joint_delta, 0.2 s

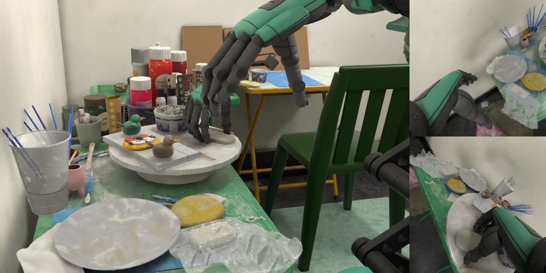R joints 45 80 -48 123 -117 38 -167, 494 -239 686, 5 3 -100, 83 55 6, 58, tips 14 -11 123, 21 62 125, 4 62 125, -13 63 121, -28 64 109. L joints 79 50 -46 125 51 -98 56, 535 159 875, 0 0 -100, -100 0 0, 96, tips 15 12 123, 21 -106 124, 4 -106 125, -12 -107 122, -28 -104 102. Torso joints 110. Camera 718 657 1017, -22 -92 -34, -97 23 1

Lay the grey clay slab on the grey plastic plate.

R498500499499498496501488t501508501i500496500m500495500r500495500l500495500 L501499500499500499500500
